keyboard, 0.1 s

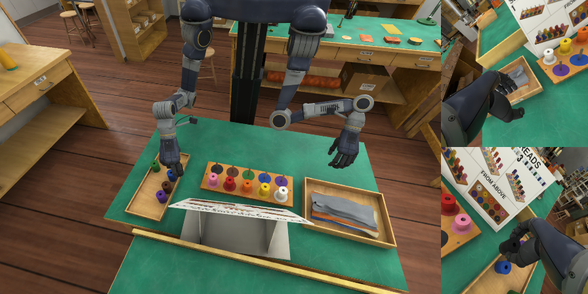R -173 693 466, 0 100 -1, 15 -1 -99, 31, tips 15 23 124, 24 69 125, 6 69 125, -10 43 56, -22 41 51. L 470 684 506, -12 99 3, 22 0 98, 47, tips 15 -16 124, 21 -78 125, 4 -78 125, -13 -78 122, -28 -80 109. Base. Camera 836, 0 77 64, 100 0 0

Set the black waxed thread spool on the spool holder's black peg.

R> d18 w8 q2 x15 L> x1
